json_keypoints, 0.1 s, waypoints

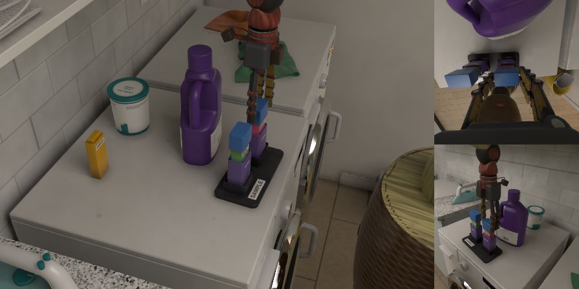R 503 -1 170, 0 0 -100, 18 -98 0, 62. Camera 30 858 835, 44 -64 -62, -82 -57 0
{"arm": {"points": [502.8, -0.7, 290.4, 495.7, 39.5, 170.3, 510.8, -41.1, 170.5]}}

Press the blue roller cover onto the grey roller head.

{"arm": {"points": [503.4, -0.7, 291.3, 494.9, 45.3, 171.3, 512.1, -46.8, 171.4]}}
